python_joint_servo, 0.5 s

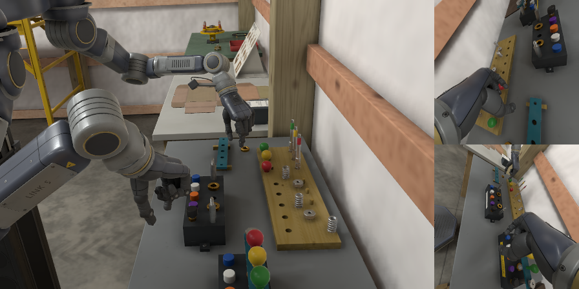R joints 85 48 -62 111 85 -101 -46, 363 -293 213, 0 0 -100, 47 88 0, 17, tips 15 24 124, 15 69 125, 7 43 74, -10 40 66, -21 39 59. L joints 61 57 -81 85 80 -65 -41, 510 213 107, 0 -1 -100, -54 84 -1, 25, tips 15 -19 124, 15 -74 126, 7 -43 74, -10 -40 66, -21 -39 60. Torso joints 677. Base. Camera 482 -848 598, -2 90 -43, 100 1 -4
right.servo_j([1.488, 0.840, -1.077, 1.936, 1.480, -1.767, -0.809])
right.gripper.move(0.017)
right.move_thumb(0.015, 0.024, 0.124)
right.move_index(0.015, 0.069, 0.125)
right.move_middle(0.007, 0.043, 0.074)
right.move_ring(-0.010, 0.040, 0.066)
right.move_little(-0.021, 0.039, 0.059)
left.servo_j([1.057, 0.989, -1.415, 1.479, 1.395, -1.139, -0.724])
left.gripper.move(0.025)
left.move_thumb(0.015, -0.019, 0.124)
left.move_index(0.015, -0.074, 0.126)
left.move_middle(0.007, -0.043, 0.074)
left.move_ring(-0.010, -0.040, 0.066)
left.move_little(-0.021, -0.039, 0.060)
torso.move(0.677)
base.move(0.000, 0.000, 0.000)

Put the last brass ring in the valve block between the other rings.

right.servo_j([1.489, 0.838, -1.079, 1.935, 1.477, -1.767, -0.811])
right.move_thumb(0.016, 0.024, 0.124)
left.servo_j([1.055, 1.019, -1.339, 1.080, 1.575, -1.203, -1.180])
left.move_thumb(0.015, -0.020, 0.124)
left.move_middle(0.006, -0.043, 0.074)
torso.move(0.678)
